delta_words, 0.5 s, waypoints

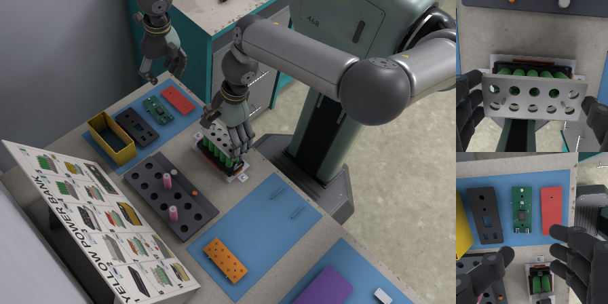R -116 811 718, 1 100 0, 72 0 69, 39, tips 0 -29 144, 23 27 146, 0 27 147, -23 27 147. L 40 872 575, -10 99 -9, -69 0 73, 108, tips 0 65 145, 23 -61 146, 0 -61 146, -23 -61 147. Base. Camera 968, 5 85 52, 100 -6 0

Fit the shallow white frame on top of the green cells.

R right 0 open 1t500500500i500501500r500501500 L left 1 down 7 near 2 ccw 1 tipleft 1 close 15t500493501i500504501m500504501r500504501 B500500500
